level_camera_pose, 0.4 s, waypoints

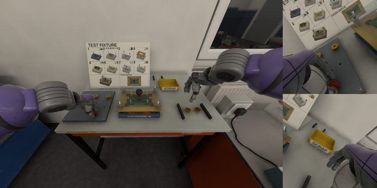R 239 305 355, 0 100 0, 8 0 100, 55, tips 15 11 124, 24 82 126, 7 82 126, -10 40 66. L -237 367 295, 0 100 0, 16 0 -99, 16, tips 15 -31 125, 24 -62 126, 6 -63 126, -10 -42 56. Base. Head 0 40. Camera 408, 0 65 76, 100 0 0
R560576339500600500508500600055t500500500i500500500m500500500r500500500 L441592324500600500516500401016t500500500i500500500m500500500r500500500 B500500500 E500500

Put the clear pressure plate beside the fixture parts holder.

Rt500501500 L441580324500600500519500402030t500507500i500493500m500494500r500502507
